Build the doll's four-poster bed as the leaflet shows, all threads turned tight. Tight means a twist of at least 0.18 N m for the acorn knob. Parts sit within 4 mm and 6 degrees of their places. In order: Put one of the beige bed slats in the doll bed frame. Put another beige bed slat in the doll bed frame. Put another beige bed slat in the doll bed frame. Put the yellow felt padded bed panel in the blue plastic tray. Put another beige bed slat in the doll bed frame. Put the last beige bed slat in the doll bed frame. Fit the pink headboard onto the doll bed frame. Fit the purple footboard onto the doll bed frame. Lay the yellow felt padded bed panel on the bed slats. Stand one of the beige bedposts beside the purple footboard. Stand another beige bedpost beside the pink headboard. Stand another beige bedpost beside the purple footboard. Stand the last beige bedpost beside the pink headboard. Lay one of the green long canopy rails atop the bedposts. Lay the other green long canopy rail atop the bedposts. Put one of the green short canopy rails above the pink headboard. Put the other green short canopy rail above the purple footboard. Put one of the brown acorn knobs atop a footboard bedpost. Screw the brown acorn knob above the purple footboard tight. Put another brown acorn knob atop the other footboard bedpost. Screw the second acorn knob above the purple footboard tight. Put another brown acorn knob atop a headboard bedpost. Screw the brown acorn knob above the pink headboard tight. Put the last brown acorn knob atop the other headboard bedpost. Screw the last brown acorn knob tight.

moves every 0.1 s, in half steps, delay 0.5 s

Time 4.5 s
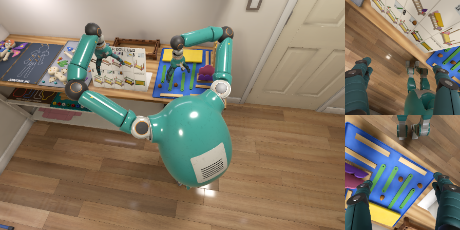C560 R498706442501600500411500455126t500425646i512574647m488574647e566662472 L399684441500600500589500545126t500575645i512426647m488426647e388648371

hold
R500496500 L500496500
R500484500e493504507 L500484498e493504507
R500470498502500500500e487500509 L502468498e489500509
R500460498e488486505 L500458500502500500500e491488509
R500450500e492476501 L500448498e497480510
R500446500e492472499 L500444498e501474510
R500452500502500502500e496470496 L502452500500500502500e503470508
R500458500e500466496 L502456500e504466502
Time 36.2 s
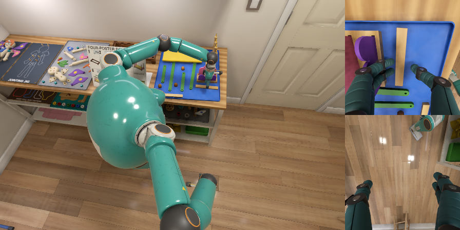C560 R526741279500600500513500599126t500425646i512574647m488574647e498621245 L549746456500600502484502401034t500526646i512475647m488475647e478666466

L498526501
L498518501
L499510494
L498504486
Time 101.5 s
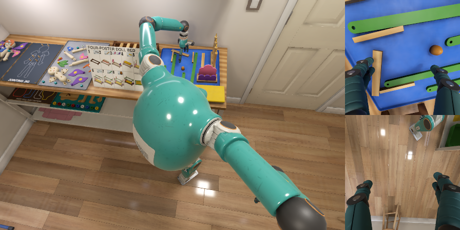C560 R590741286500600500502500600126t500425646i512574647m488574647e567621249 L510739528497600494473493404112t500565646i512437647m488437647e457652490

L558440496503422503500t500493500i500512500m500512500e544474497
L559440498503422503500t500492500i500512500m500512500e547472494
L559440498505422502500t500491500i500512500m500512500
L556446497504424505500t500491500i500512500m500512500
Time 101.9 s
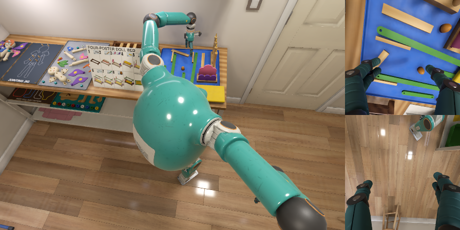C560 R590741286500600500502500600126t500425646i512574647m488574647e567621249 L522726528499600494530494405091t500558646i512449647m488449647e464648490

L550458497503432503500t500491500i500512500m500512500
L544474497505442502500t500491500i500505500m500506500
L533504499505454502500t500489500i500505500m500505500
L525536499503466501500t500488500i500503500m500504500
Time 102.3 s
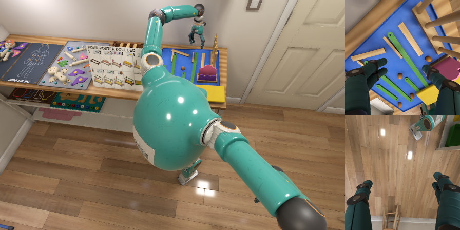C560 R590741286500600500502500600126t500425646i512574647m488574647e567621249 L535713527500600496578498437069t500549646i512463647m488462647e473643489

L515576499502478499500t500488500
L508608499502490499500t500496499i500504499m500505499
L503624501500496500500t500487496i500512497m500512497
L502622499t500496499i500502500m500502500
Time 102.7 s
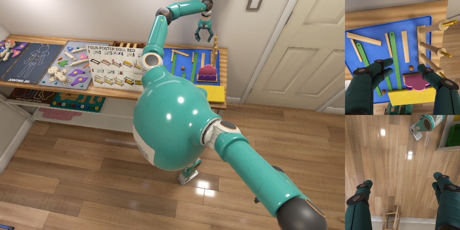C560 R590741286500600500502500600126t500425646i512574647m488574647e567621249 L546708527498600500598501479047t500536646i512473647m488473647e483641488

L502602499t500487497i500507498m500507498
L500574500t500503502i500494502m500494502
L500538500i500495501
L500512500t500506502
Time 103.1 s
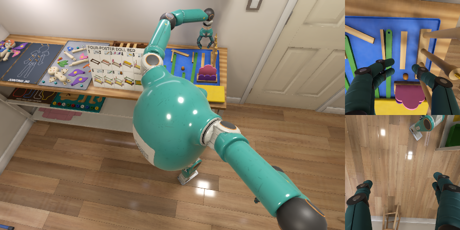C560 R590741286500600500502500600126t500425646i512574647m488574647e567621249 L547732527498600500599502487027t500525644i512480645m488481645e487652488

hold
hold
L500516500
L500532500500498500500
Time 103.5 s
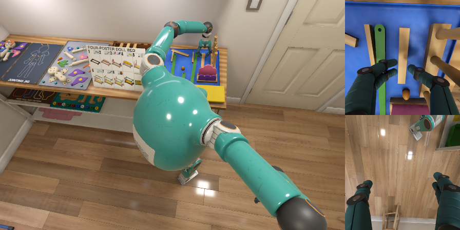C560 R590741286500600500502500600126t500425646i512574647m488574647e567621249 L547745527498600500599502487030t500524645i512477646m488478647e490661487

L500536500
L501530502
L501518502
hold
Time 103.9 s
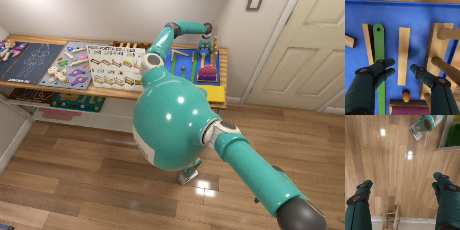C560 R590741286500600500502500600126t500425646i512574647m488574647e567621249 L547746527498600500599502487032t500525645i512476646m488476647e490662487

hold
Lt500496500i500504500m500505499
Lm500506500
Lt500495500i500504500
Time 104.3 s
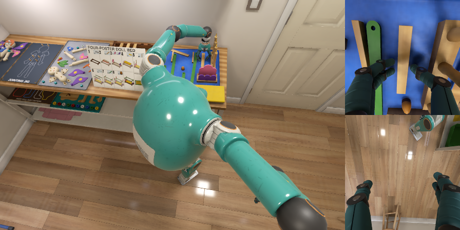C560 R590741286500600500502500600126t500425646i512574647m488574647e567621249 L547752527498600500599502488032t500525645i512476646m488476647e492666486

Lt500495500i500505500m500505500
Lt500495500m500505500
Lt500495500i500504500m500506500
Lt500499500i500505500m500501500
Lt500498499i500501500m500502499
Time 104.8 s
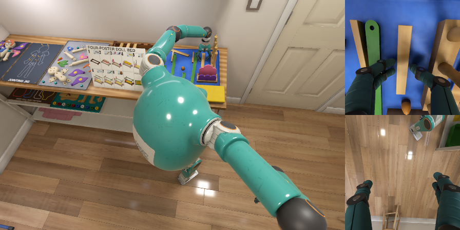C560 R590741286500600500502500600126t500425646i512574647m488574647e567621249 L547752527499600500599501488027t500524646i512479646m488479647e492666486

Lt500488495i500507497m500509496
Lt500478490i500514494m500516493
Lt500472487i500519492m500521491
hold
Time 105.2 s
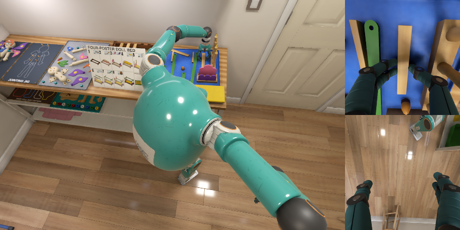C560 R590741286500600500502500600126t500425646i512574647m488574647e567621249 L548752527499600500599501488022t500521646i512482647m488483647e492666486

hold
Lt500475488i500519492
hold
hold
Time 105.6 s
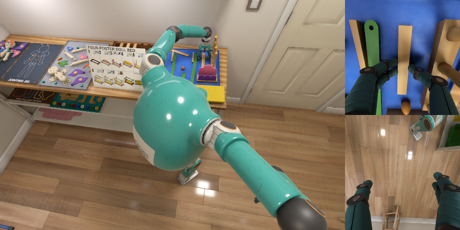C560 R590741286500600500502500600126t500425646i512574647m488574647e567621249 L547752527499600500599501488018t500519645i512484646m488484646e492666486

L498470501e494472506
L498434501
L500402500
L494392500
L480400503500500500500
L462420507499500498500
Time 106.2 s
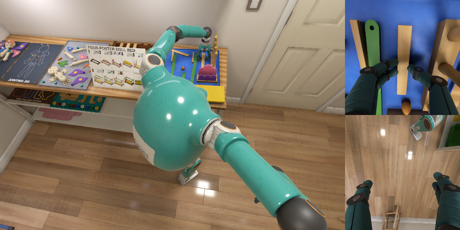C560 R590741286500600500502500600126t500425646i512574647m488574647e567621249 L547752527498600500599502488018t500519645i512484646m488484646e492664486

L440446511499500496500
L423470515501502496500
L400492519501502496500
L383508523500502494500
